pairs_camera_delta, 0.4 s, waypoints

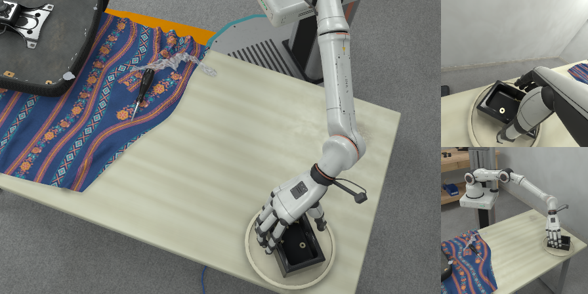R 197 236 1575, 6 69 73, -92 31 -22, 136, tips 21 -12 176, 30 146 178, 6 146 178, -18 147 172, -40 144 147. Camera 1563, 6 -46 -89

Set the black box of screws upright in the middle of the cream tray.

position x=-3 y=-41 z=-47 rotation rx=+0.1 ry=+0.0 rz=+0.0 thumb thumb_x=+0 thumb_y=-2 thumb_z=+0 index index_x=+0 index_y=+1 index_z=+0 middle middle_x=+0 middle_y=+1 middle_z=+0 ring ring_x=+0 ring_y=+1 ring_z=+0 little little_x=+0 little_y=+2 little_z=-1
